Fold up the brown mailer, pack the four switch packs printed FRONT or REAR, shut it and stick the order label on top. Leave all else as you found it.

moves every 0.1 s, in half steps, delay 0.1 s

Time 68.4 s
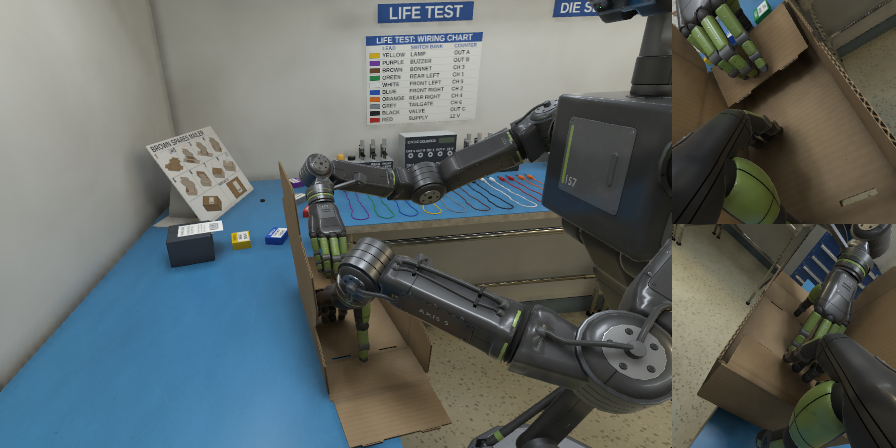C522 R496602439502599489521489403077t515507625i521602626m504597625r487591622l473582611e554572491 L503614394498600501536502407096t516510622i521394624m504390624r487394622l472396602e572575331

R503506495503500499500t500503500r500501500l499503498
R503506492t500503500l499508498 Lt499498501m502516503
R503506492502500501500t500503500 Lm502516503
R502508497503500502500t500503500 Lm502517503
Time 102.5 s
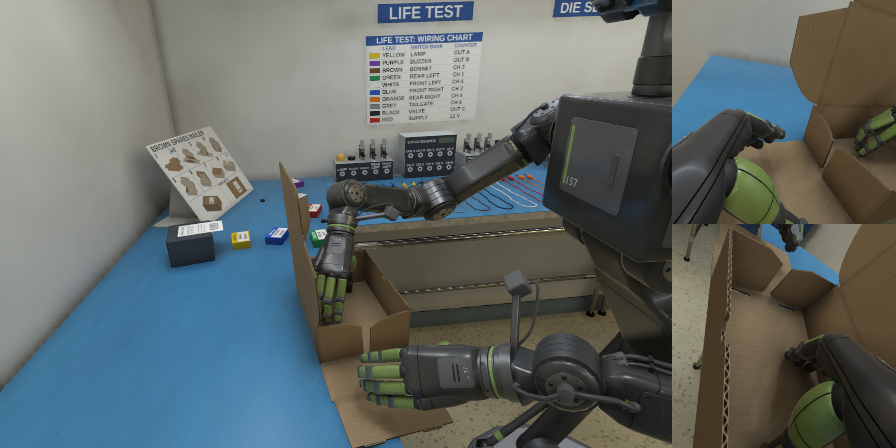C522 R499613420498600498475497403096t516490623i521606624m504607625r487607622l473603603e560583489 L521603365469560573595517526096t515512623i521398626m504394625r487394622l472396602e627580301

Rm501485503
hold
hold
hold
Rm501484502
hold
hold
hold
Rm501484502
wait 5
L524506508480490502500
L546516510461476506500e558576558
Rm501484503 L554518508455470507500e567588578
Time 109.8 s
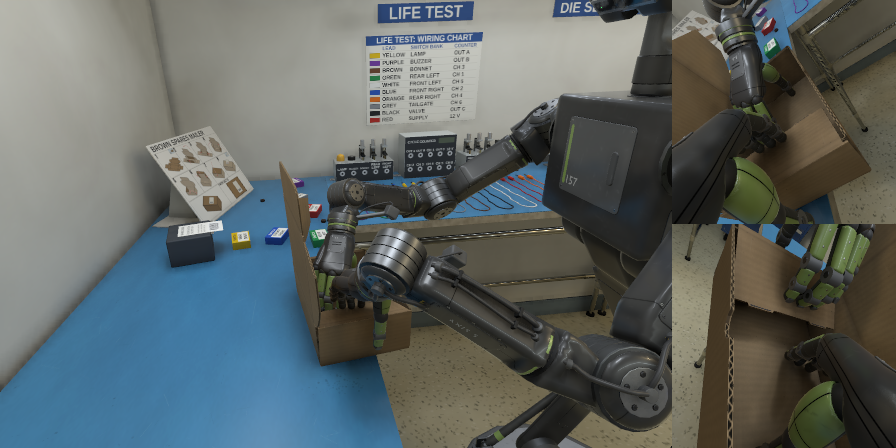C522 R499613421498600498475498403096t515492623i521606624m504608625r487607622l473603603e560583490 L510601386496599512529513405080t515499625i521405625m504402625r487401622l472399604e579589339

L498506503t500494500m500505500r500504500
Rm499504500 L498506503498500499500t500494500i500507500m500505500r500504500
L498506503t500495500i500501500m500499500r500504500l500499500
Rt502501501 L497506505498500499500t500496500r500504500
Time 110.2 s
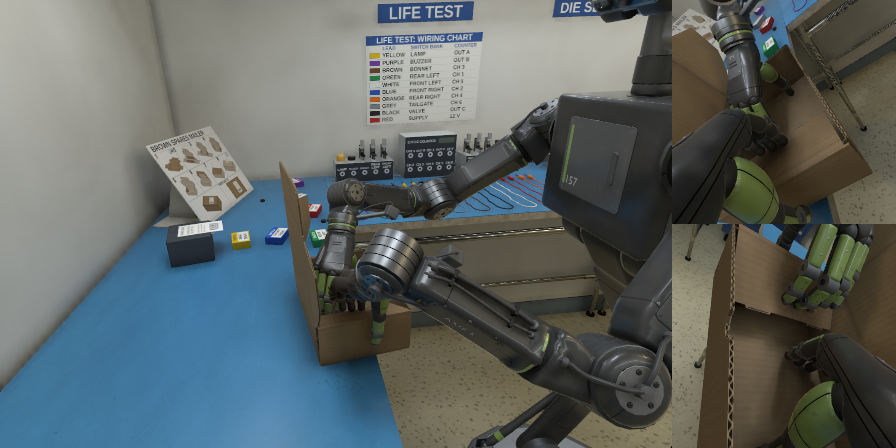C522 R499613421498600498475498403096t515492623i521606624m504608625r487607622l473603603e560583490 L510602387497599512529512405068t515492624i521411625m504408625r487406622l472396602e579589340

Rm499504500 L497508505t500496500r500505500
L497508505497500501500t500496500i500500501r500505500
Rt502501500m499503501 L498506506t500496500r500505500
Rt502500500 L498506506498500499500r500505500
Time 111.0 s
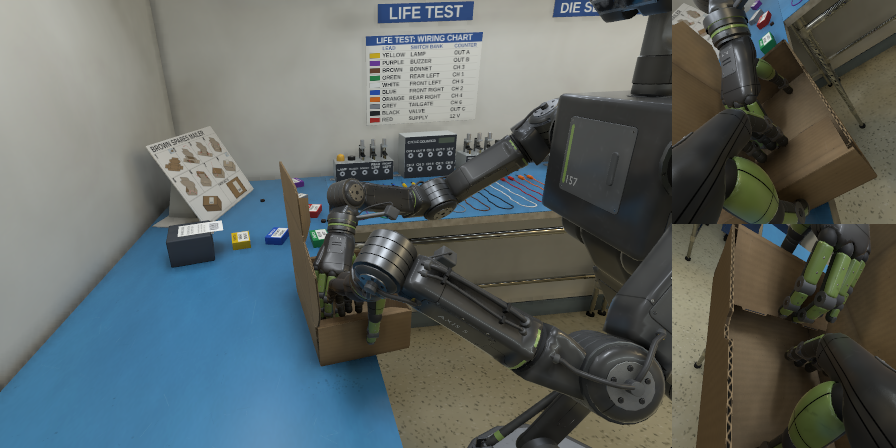C522 R499613421498600498475498403096t516491623i521606624m504607625r487607622l473603603e560583489 L508604389497600510530510405064t515487624i521411626m504405625r487414622l472396602e578589342

L500510504497500498500m500502500r501500500
Rt501501500 L502512501t500492499r500501500
L501514498498502499500t501490499i499503500m500502500
Rm499503501 L501514498496502500500t501489499i499503500m500503500r500501500
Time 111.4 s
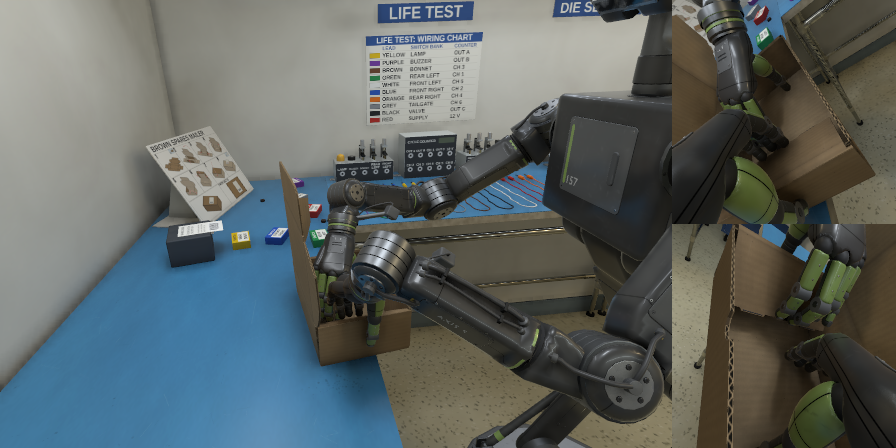C522 R499613421498600498475497403096t516491623i521606624m503607625r487607622l473603603e560583489 L509606389498600508530508405060t515485624i521413625m504407625r488414622l472396602e578589342

L501512498496500500500t501489499i500505500m500503500r500502500
Rm500503501 L502510497497500498500t501487499i500506500m500504500
L502512497497500498500t501487498i500506500r500502500
L502510497496500500500t501487498i500508500m500504500r500502500l500501500
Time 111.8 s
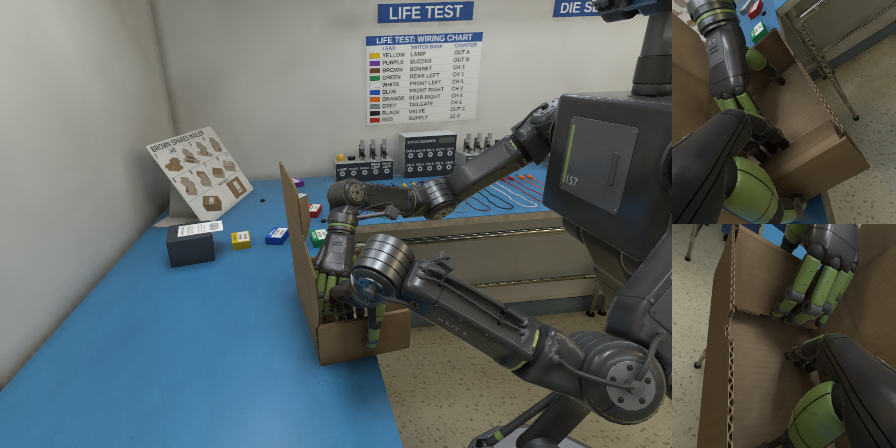C522 R499613421498600498475498403096t516491623i521606624m504607625r487607622l473603603e561583489 L509608388499600505530505405052t515480624i521416625m504411625r488415622l472396602e578589342

L502508497496500500500t501486498i500508500m500504500r500502500
L501508498497500498500t501486498i500509500m500505500r500502500
L501506498t501486497i500510499m500504499r500502500
L501506498t501485496i500510498m500505499r500503500l501516507
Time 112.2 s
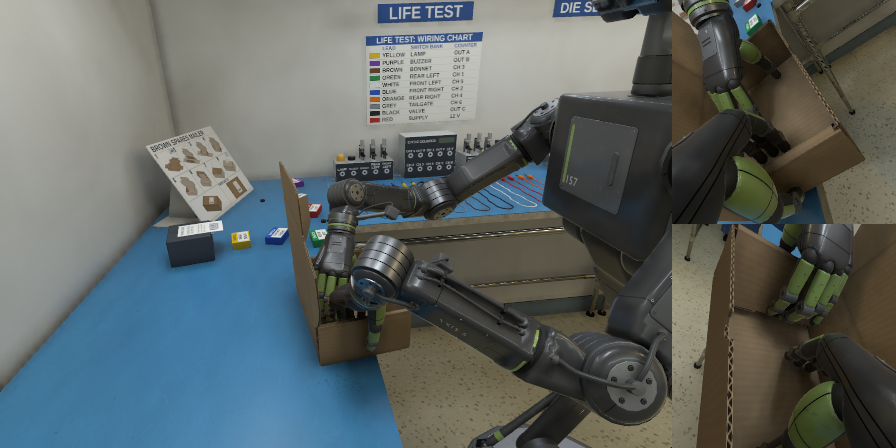C522 R499613421498600498475497403096t516491623i521606624m504607625r487607622l473603603e561583490 L509609387500600501530501405041t515474623i521421626m504416625r488418622l472397602e578589341

L501506498t501484496i500510498m500505499l501518507
Lt501484496i499509499m500504500r500503500
L502504501t501484496i499509499m500504500r500503500
Rt500502500 L502506501504502500500t501483495i500508499m500503500r500503500
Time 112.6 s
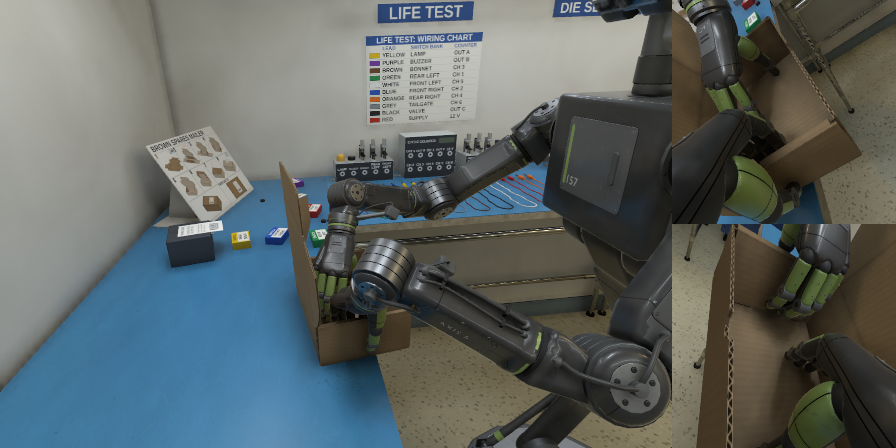C522 R499613421498600498475497403096t516491623i521606624m504607625r487607622l473603603e561583490 L509610385500600501530501405029t516469622i521427625m504422624r488421622l473414609e578589340

Lt501482495i500509498m500504500r500503499l500501500
L500504504t502482495i500509498m500504500r500504499
Rm500503501 L500504504502500501500t502481494i500510498l500501500
L501504503t502480493i500512497m500503499r500503500l499501500
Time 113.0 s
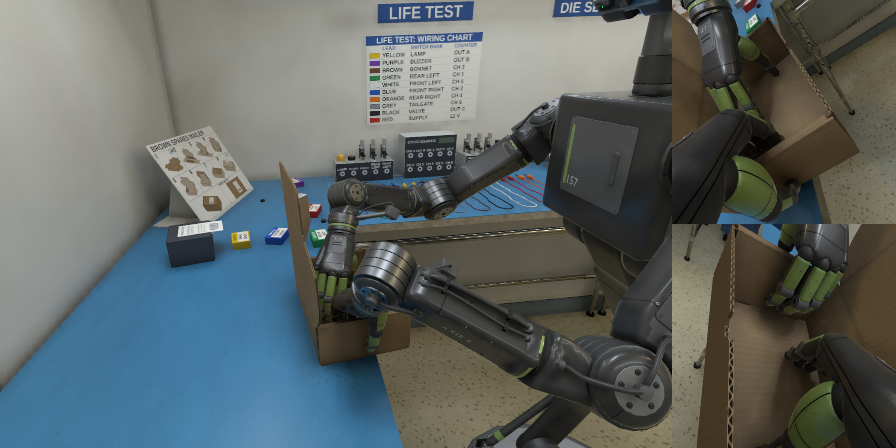C522 R499613421498600498475497403096t516492623i521606624m504607625r487607622l473603603e561583490 L510610385499600503530503405023t516466622i521429625m504427624r488425621l473415609e579589340

Lt502479492i499514497m500504499r500503500
Lt502478492i499515496l500501500
Lt502477491i499516496m500504499r500503500l500502500
L500506504t502476491m500504499
Rm500502501 Lt502475490i500517496m500505499r500503500l500502500
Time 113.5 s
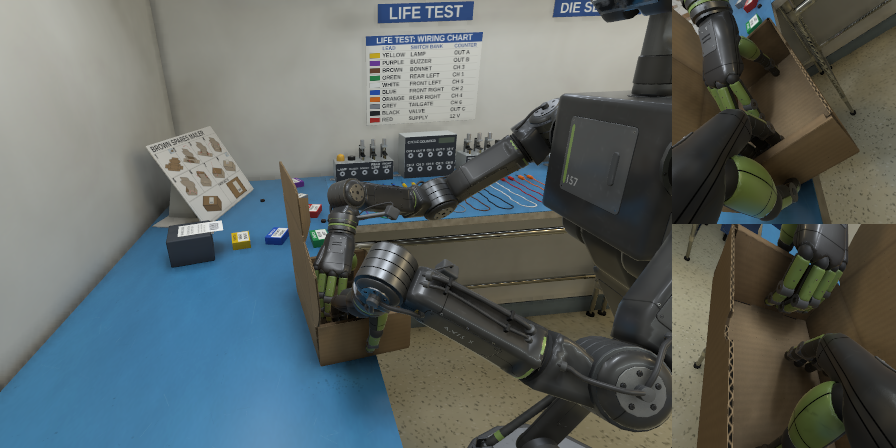C522 R499613421498600498475497403096t516492623i521606624m504607625r487607622l473603603e561583490 L510610384499600503530503405022t515465622i521429625m504427624r488428621l473417609e579590340

Lt502474489i500517495r500504500l500502500
L500508504
L501508503t503473488i499517495r500504499l500502500
L501508503t503472487i499517495m500504498r500504499l500502500
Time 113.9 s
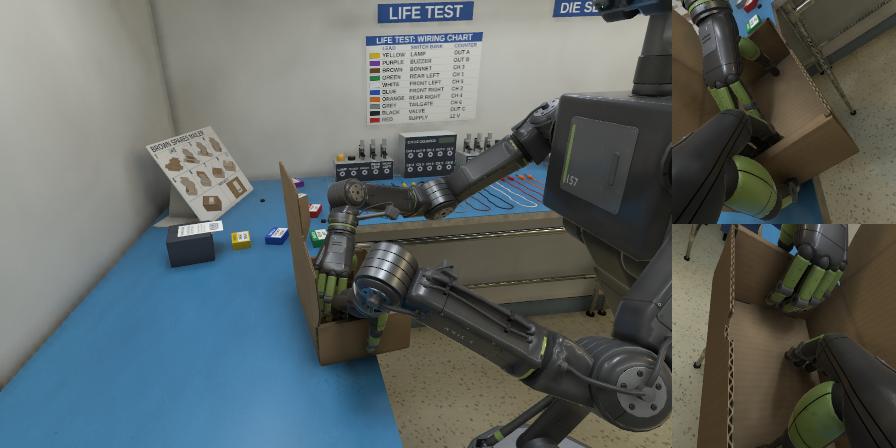C522 R499613421498600498475497403096t516492623i521606624m504607625r487607622l473603603e561583490 L510610384499600503530503405019t516464622i521431625m504429624r488429621l473420609e580590340

L499510502t503473488r500504499l500502500
Lt502474488l500502500
L499508502506500502500t502476489r500504499l500502500
L500508500511500502500l500502500
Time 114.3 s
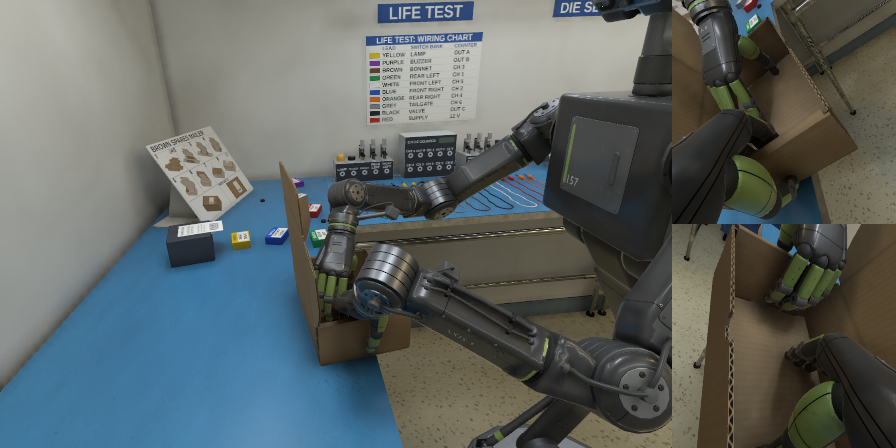C522 R499613421498600498475497403096t515492623i521606624m504607625r487607622l473603603e561583490 L510610384499600503530503405015t516462622i521432624m504430623r487431621l473422609e580590339

L500506500512500503500l500502500
L500506500511500502500t502477490i500517495m500505499l500502500
L499504502511500502500l500502500
L500502504511500502500t502479491m500505499r501504499l500502500e507512507
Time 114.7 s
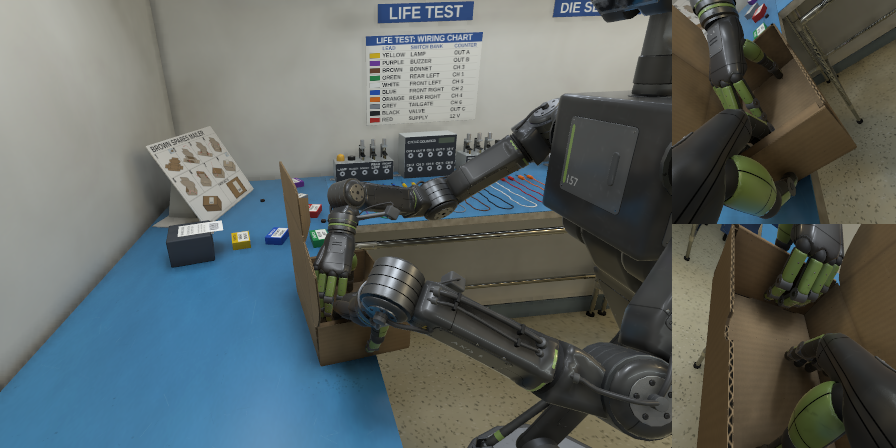C522 R499613421498600498475497403096t516492623i521606624m504607625r487607622l473603603e561583490 L510610383497599510530511405011t516459620i521434624m504432623r487432620l473424609e582592338

L498500506508500503500t501479491i499515495m500504500r501504500l500502500
L499500509506502502500t501480491i499514495r500502500l500502500
Ll500502500
Lr500502500l500502500
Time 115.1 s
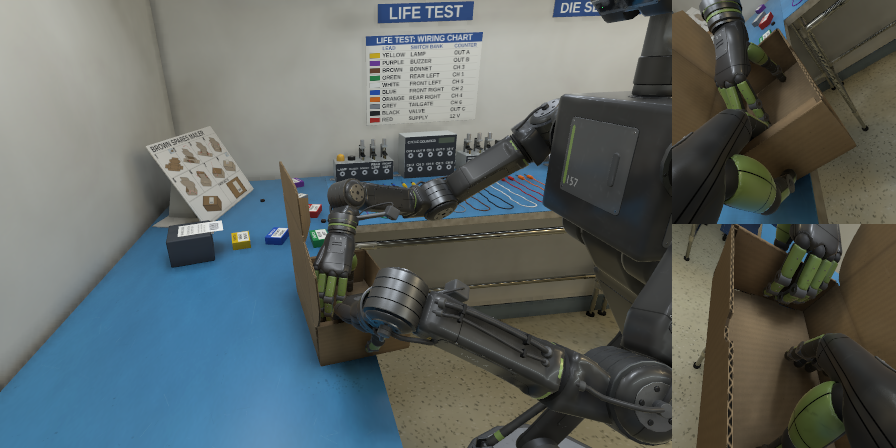C522 R499613421498600498475497403096t516492623i521606624m504606625r487607622l473603603e561583490 L510610382495599516530516406004t516456620i521438624m504436623r488435620l473426609e583593339

L499500509502500501500m501503499
Rm501503501 Lr500503500l500502500
Lt501480491
Lr500504499
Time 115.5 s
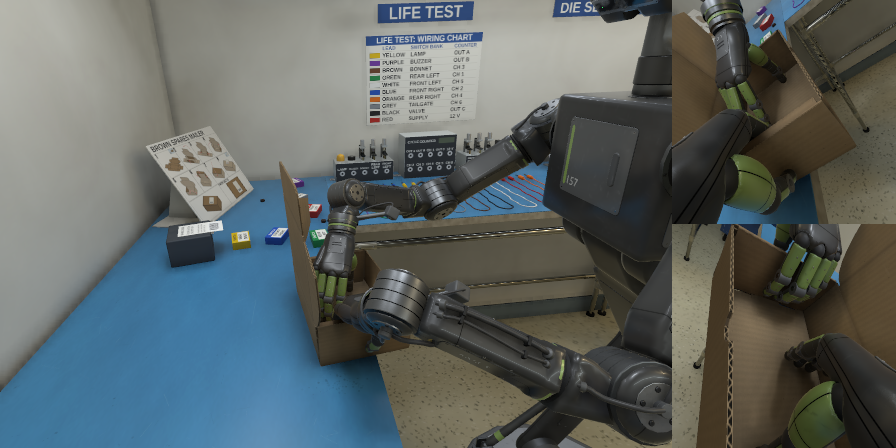C522 R499613421498600498475497403096t516492623i521606624m504606625r487607622l473603603e561583490 L510610382495599516529517406004t516456621i521438624m505436623r488436621l473429609e584593339

Ll500501500
Lt501487494i499509497m500502499r500503499
Lt500497499i500502500m500501500r500501500
Lt500501500i500498500m500498500r500498500l500498500
Lt500503500i500496500m500496500r500496500l500495500
Lt500503500i500496500m500495500r500495500
Rm500503500 Li500498500m500499500r500498500l500501500
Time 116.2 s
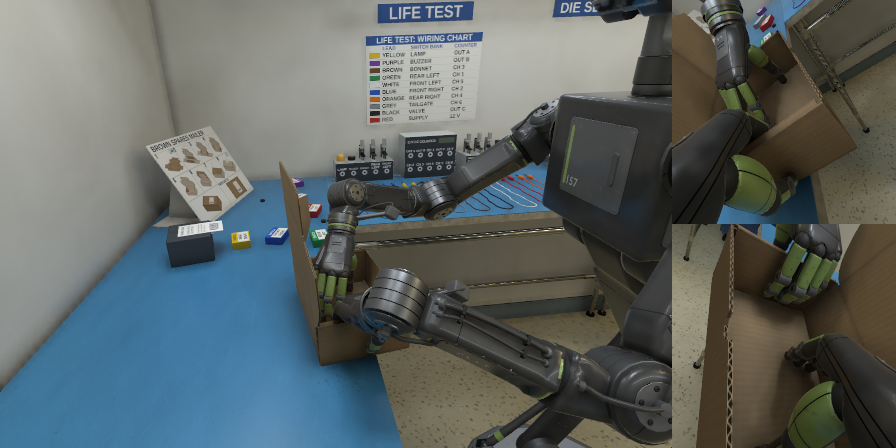C522 R499613421498600498475497403096t516492623i521606624m505607625r487607622l473603603e560583490 L510610383495599516529517406011t515461622i521435624m505433623r487433621l473426609e584593339

Li500501500m500503500
hold
Rm499502501 L499492502499500502500m500502500
L497472505494500501500
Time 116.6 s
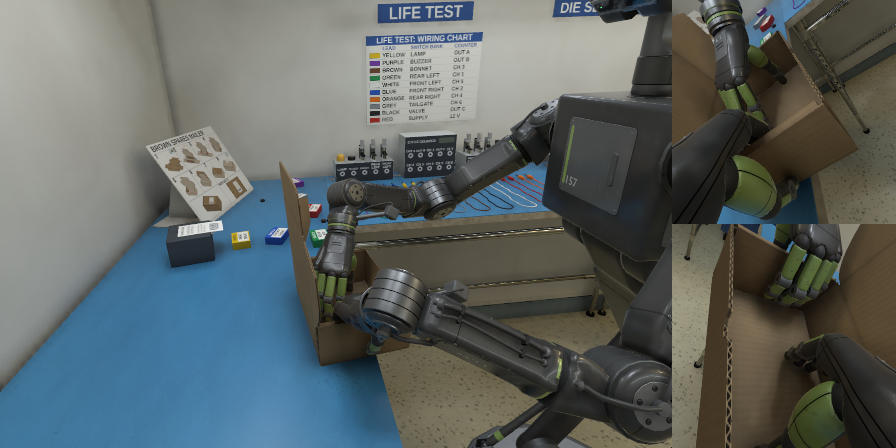C522 R499613421498600498475498403096t516492623i521606624m505607625r487607622l473603603e560583489 L510611383495599516529517406013t515463622i521435624m505435623r487432621l473428609e584593339

L497452505489500503500t501497499
L498438506485500502500
Rt499501500 L500432504481498500500t501495498
L501428503482500498500t500494498
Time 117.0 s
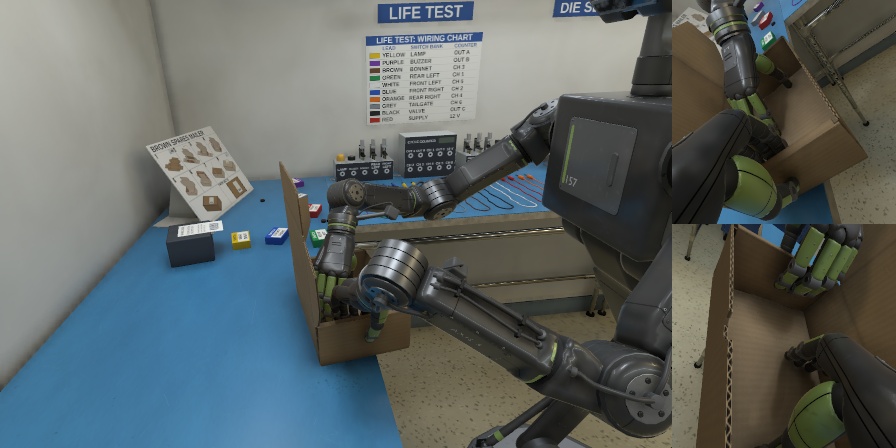C522 R499613421498600498475498403096t516492623i521606624m504607625r487607622l473603603e560583489 L509602384494599509529511405014t516464622i521435624m505435623r487432621l473428609e580590338

L502440497485500498500t500494497
Rm499502502 L507466481t500495498
L509498470t500509502i500498500m500498501r500499500
L508518476t499514504i500497501m500497502
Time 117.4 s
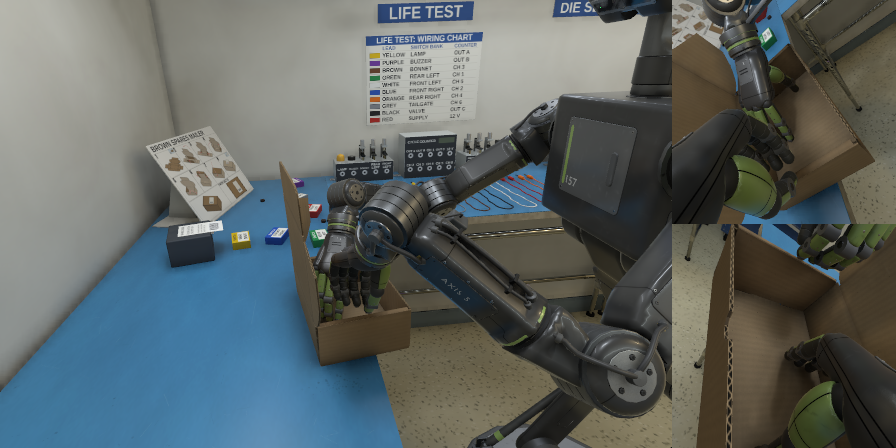C522 R499613421498600498475498403096t516492623i521606624m504607625r487607622l473603603e560583489 L510591382495600499530500404008t516459620i521435624m505435623r487432621l473428609e574583337

L504526490t499514504i500496501m499497502
L501528498m499497501
L499534497497500498500i500496501
L499544497t500502500i500495502
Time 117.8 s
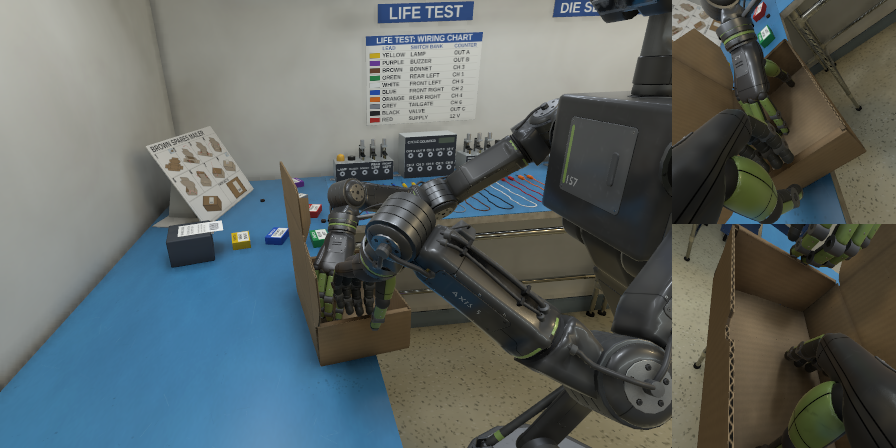C522 R499613421498600498475497403096t515492623i521606624m503607626r487607622l473603603e561583490 L511593380494600500530502404024t515473624i521435624m504432625r487431621l473428609e576585336

L500548496i500494503
Rm501500501 L501548491i500491504
Li501489504
Rm502499500 Li501487505
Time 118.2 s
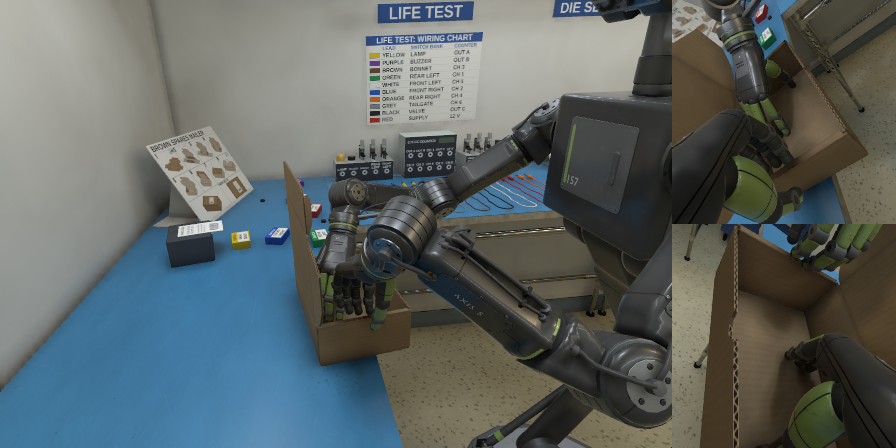C522 R499613421498600498475498403096t515493623i521606624m503608626r487607622l473603603e560583489 L511594381493600501529503405025t515475624i520438622m504431625r487431621l473428609e577585336

Rt501500500m502498500 Li501486505
Li501485505
Rt502500501 Li501484505
Rm502498502 L500534493i502483505
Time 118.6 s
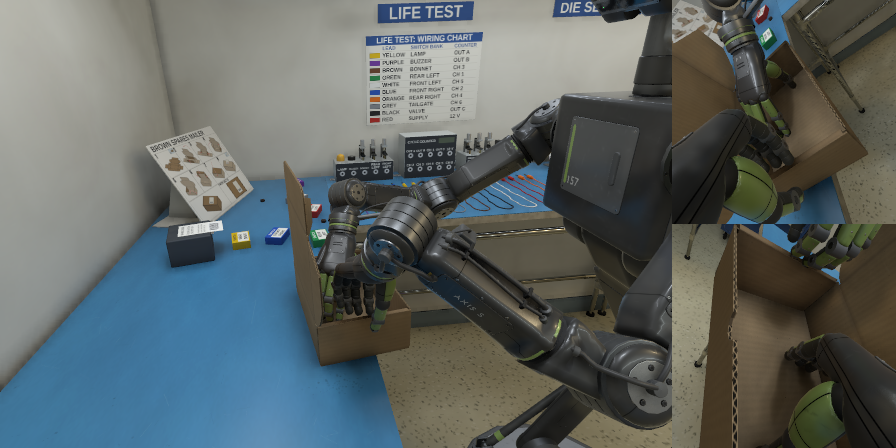C522 R499613421498600499475498403096t515492623i521606624m503608624r487607622l473603603e560583489 L511594381493600502530504405026t515475624i521437623m504431625r487431621l473428609e577585336

Rm502497502 L500506493i502482504
Rm503497502 L502484482494488494500
Rm502498502 L507464462499466494500i501492501
Rt500502500 L514452440503448492500i499507498e516498475
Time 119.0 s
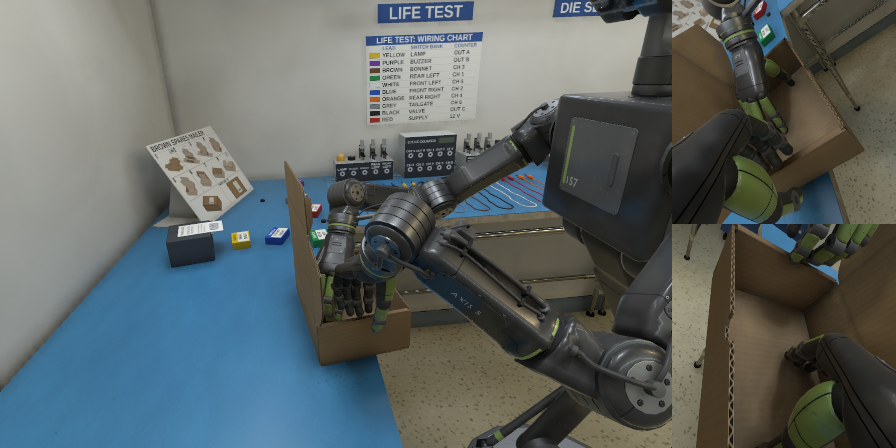C522 R499613421498600498475498403096t517491623i521606624m505606625r487607622l473603603e560583489 L511593379496600500533501406034t515475624i522421628m504431625r487431621l473428609e576584335

L514458433510440488500i499511498e521500471
Rt499501500m500499502 L506470435519442481500t500501500e522490457
L495480440527448477500i499504499e519488462
Rt499501500m500499502 L489484443533452474500
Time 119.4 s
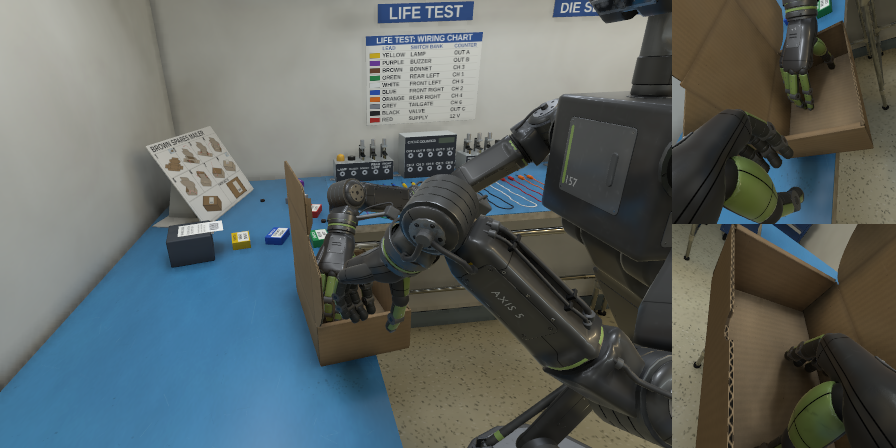C522 R499613421498600498475498403096t517491623i521606624m505606625r487607622l473603603e560583489 L513584364506599510572502430030t515475624i522430626m504431625r487431621l473428609e582583326

Rm500499502 L485488448539454472500
L479490454539454475500
L471492463539452480500
Rt499501500 L456496472539450482500
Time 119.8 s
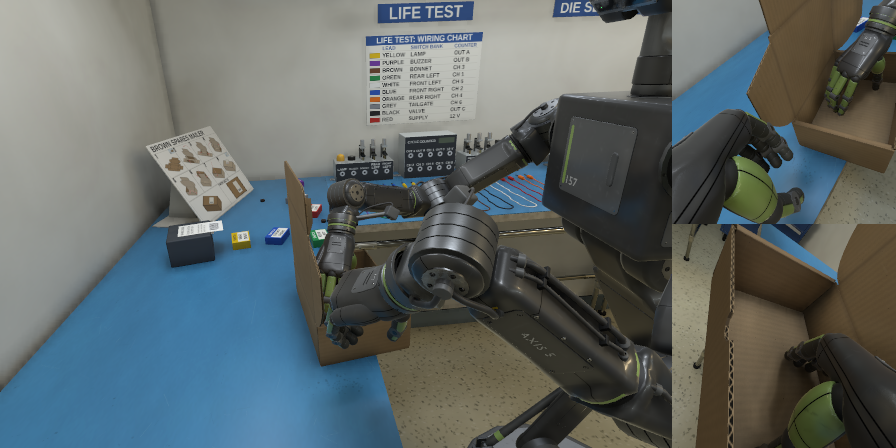C522 R499613421498600498475497403096t516491623i521606624m504606625r487607622l473603603e561583490 L509580354515590542592503460030t515476624i521431625m504431625r487431621l473428609e583583325

L440498483539450487500
L439498507533456492500
L452498538524466496500
L475500558513480499500
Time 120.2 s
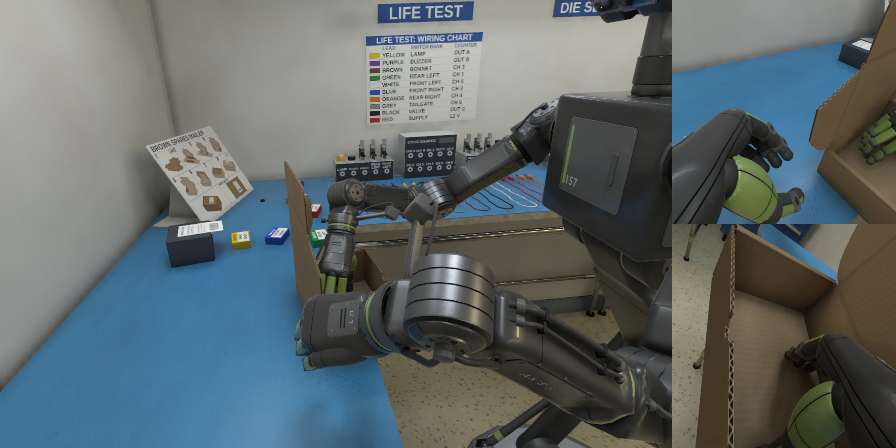C522 R499613421498600498475497403096t516491623i521606624m504606625r487607622l473603603e561583490 L499579353505575566600500491030t515476624i521431625m504431625r487431621l473428609e582585328

Rm500500501 L504500564504492500500
Rm499500501 L532500554
L556502542500500500500
L560504543
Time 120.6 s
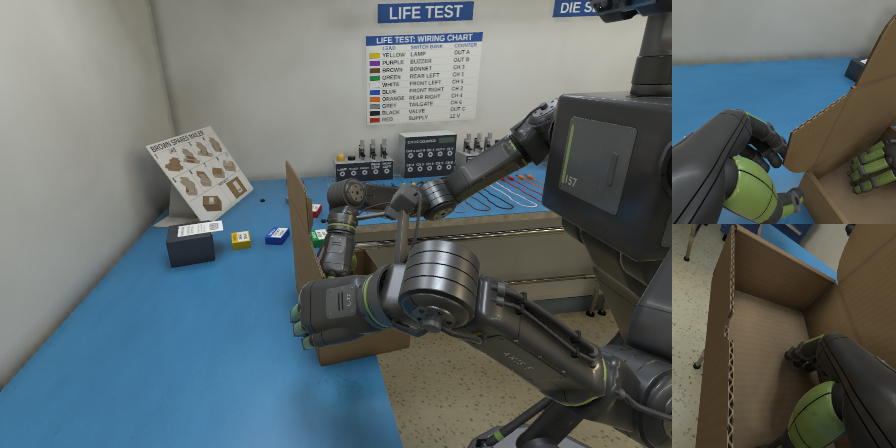C522 R499613421498600498475497403096t516492623i521606624m504606625r487607622l473603603e561583490 L498579365500571570600500501030t515476624i521430625m504431625r487431621l473428609e583590334

L550504555
Rm500501502 L532504570i501502500
L511502580i501503500
L499500566
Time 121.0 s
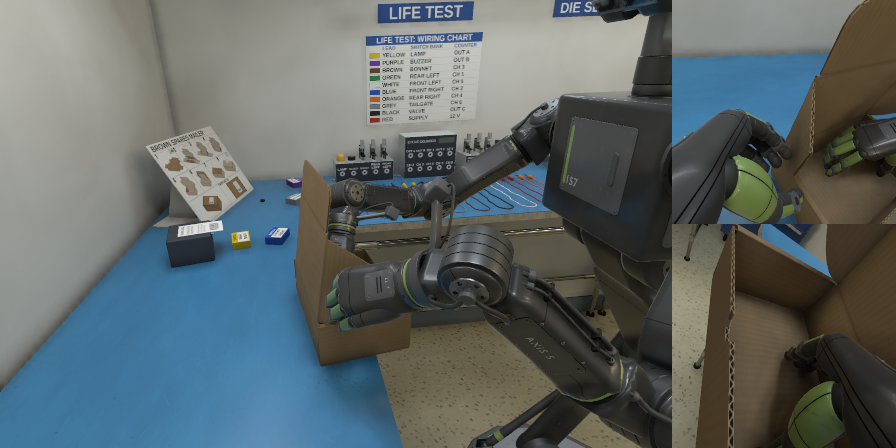C522 R499613421498600498475497403096t515491623i521606624m504605625r487607622l473603603e561583490 L509581376499571571600500501031t515476624i520429625m504431625r487431621l473428609e590597337

Rm500502501 L498498534
L502496497i501500500
L511494464
L518492445e515500476
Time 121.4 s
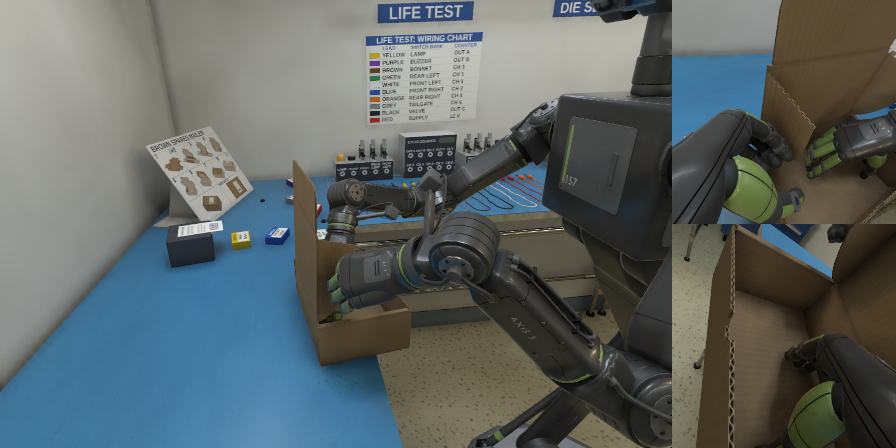C522 R499613421498600498475497403096t516492623i521606624m504606625r487607622l473603603e560583489 L509580384500571571600500500029t515476624i521432625m504431625r487431621l473428609e589598340

L521490440
L517492454i500499500
L508496476
hold
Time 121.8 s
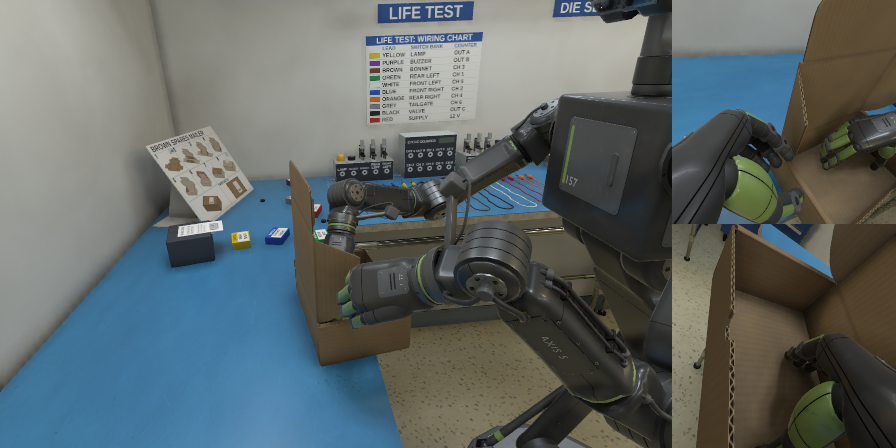C522 R499613421498600498475497403096t516492623i521606624m504606625r487607622l473603603e560583489 L513579372500571571600500500029t515476624i522432625m504431625r487431621l473428609e592597335

hold
Li499499500
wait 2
L501500498
hold
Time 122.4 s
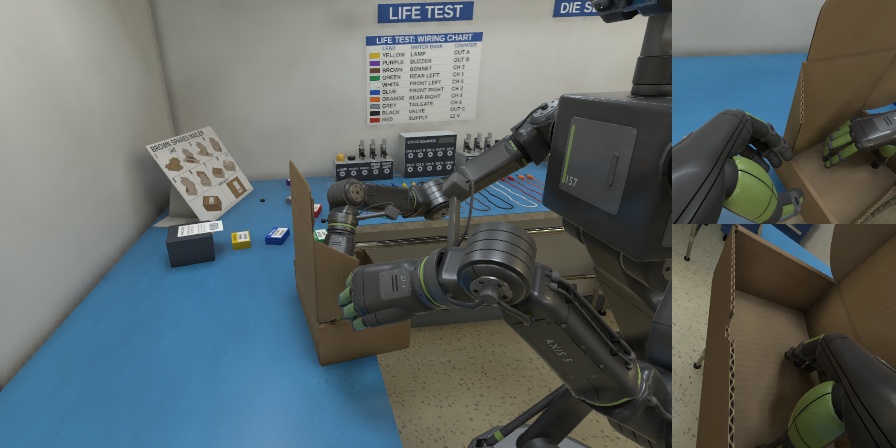C522 R499613421498600498475497403096t516492623i521606624m504606625r487607622l473603603e560583489 L513579372500571571600500500030t515476624i521431625m504431625r487431621l473428609e592597335

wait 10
Rm499502501
hold
hold
hold
hold
Rt501500500
hold
Rm500502500
hold
hold
hold
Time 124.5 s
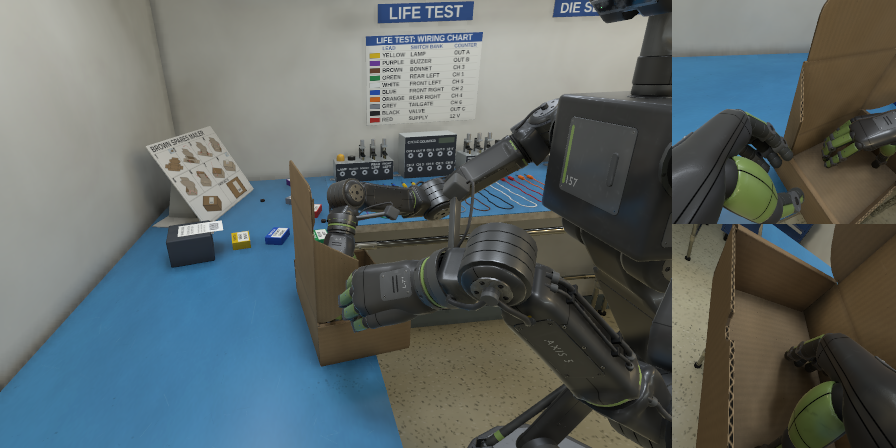C522 R499613421498600498475498403096t516492623i521606624m504607624r487607622l473603603e560583489 L513579372500571571600500500030t515476624i521431625m504431625r487431621l473428609e592597335

hold
Rm499502502
hold
Li501500500
hold
hold
Li500500501
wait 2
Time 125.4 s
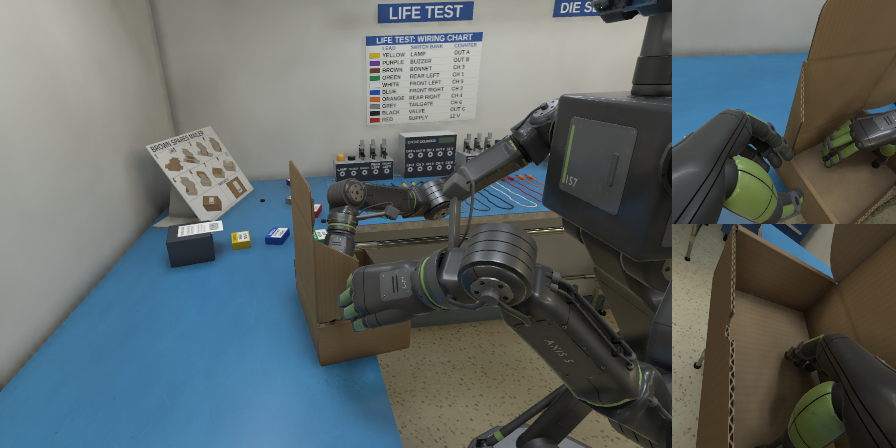C522 R499613421498600498475497403096t516492623i521606624m504606625r487607622l473603603e560583489 L513579372500571571600500500030t515476624i521431626m504431625r487431621l473428609e592597335

Li500499500
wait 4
R514500500502526497500 L506498499499498502500
R521482497498552499500 L511496497498498503500
R520472491493564503500t500498501 L515494495495498504500
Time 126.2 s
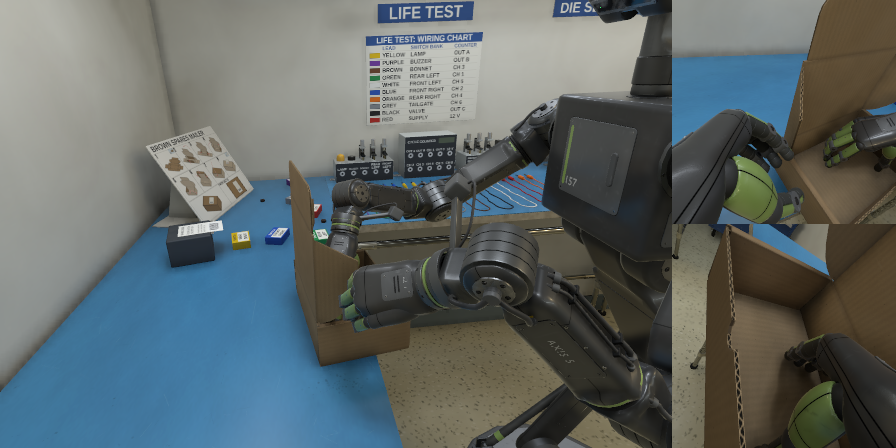C522 R500613421499600497463497407096t516492623i521606624m504608626r487607622l473603603e562584491 L513579371499571570600500501030t515476624i521431626m504431625r487431621l473428609e592597334

R517470485492564509500t499496500m501499499 L519492496495498504500
R513482480490564512500m501498499 L521494497495496504500
R510492476489564514500 L518494497495496504500
R506498475491562514500e527534460 L517494496495498504500
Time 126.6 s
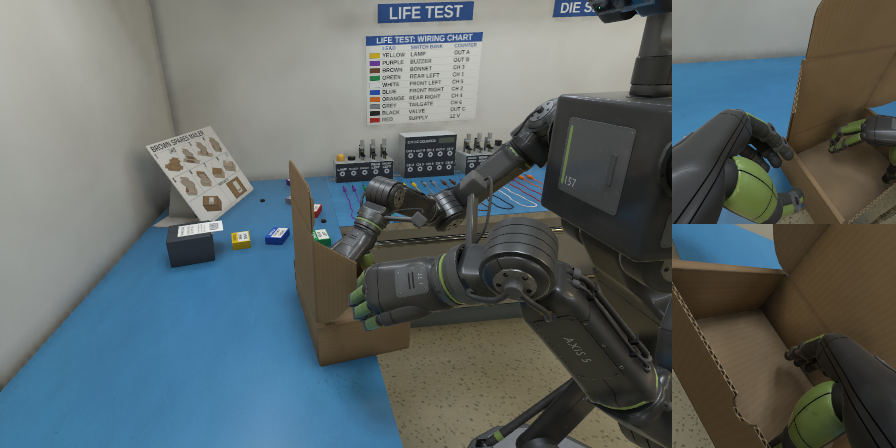C522 R503608416489599492425487435096t515489623i521606624m504607625r487607622l473603603e568592492 L516578370495574568600504503030t515476624i521430626m504431625r487431621l473428609e595598333

R502498475491560514500e509514468 L518496497495498504500
R484498476493546512500e490494475 L519494496494498506500
R464498478495530508500e481486469 L519492496494496506500
R451500481497516505500 L519494496494496506500
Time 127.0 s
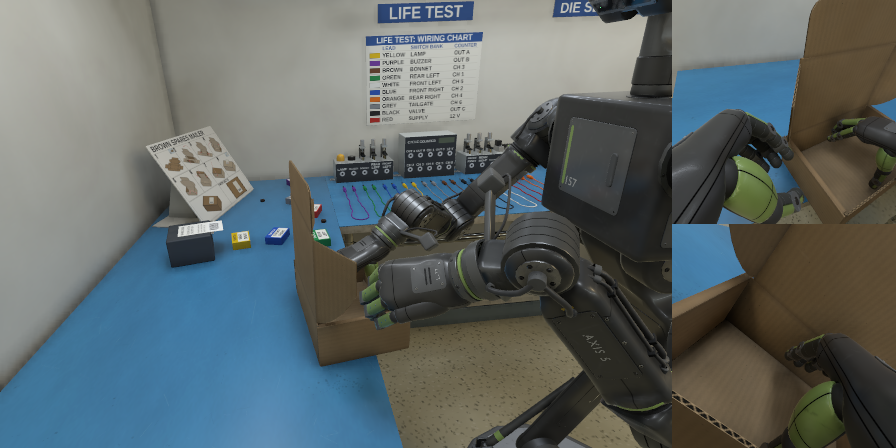C522 R500608411478597493408477468096t515488623i521606624m504606625r487607622l473603603e571595485 L520577369491576565600507505030t515476624i521430626m504431625r487431621l473428609e598599332

R444500484499506502500 L518496497495498504500
R442498487499502502500 L518494497494498506500
R443498485499502502500 L519492496494498506500
R443498485499504502500 L519492493494496506500
